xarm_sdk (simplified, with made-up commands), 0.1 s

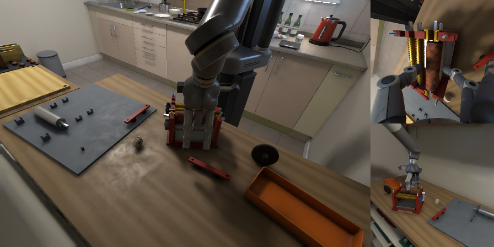R 438 317 125, -21 -33 -92, 50 77 -39, 51, tips 0 -38 175, 30 124 157, 0 36 178, -30 123 159. Base. Camera 745 682 480, -45 -62 -65, -84 54 7
arm.set_servo_cartesian([438.4, 317.4, 124.8, -156.9, -0.1, 147.1])
arm.set_gripper_position(284)
arm.move_thumb(0.0, -37.9, 175.4)
arm.move_index(30.3, 124.1, 157.4)
arm.move_middle(0.0, 36.3, 178.2)
arm.move_ring(-30.3, 122.7, 158.8)
base.move(0.0, 0.0, 0.0)

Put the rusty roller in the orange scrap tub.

arm.set_servo_cartesian([437.3, 315.4, 118.4, -157.1, -0.1, 147.1])
arm.set_gripper_position(286)
arm.move_thumb(0.0, -37.7, 175.3)
arm.move_index(30.3, 124.4, 157.2)
arm.move_middle(0.0, 36.2, 178.1)
arm.move_ring(-30.3, 124.6, 157.1)
